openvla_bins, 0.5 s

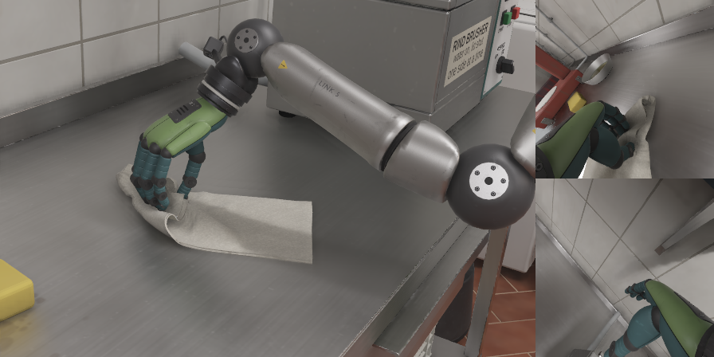R -31 -456 1159, -7 91 42, -96 -17 21, 96, tips 15 -12 123, 21 106 124, 4 106 125, -13 107 122, -28 104 102. L -130 19 982, -7 91 41, 91 -11 39, 23, tips 15 -30 123, 21 -70 124, 4 -65 125, -13 -65 121, -28 -67 109. Camera 1313, 7 -91 -42

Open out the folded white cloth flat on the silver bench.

128 128 128 128 128 128 255 128 128 128 128 128 128 128 128 128 128 128 128 128 128 128 125 129 127 128 128 128 163 129 140 127 128 120 128 129 116 127 128 120 128 128 120 128
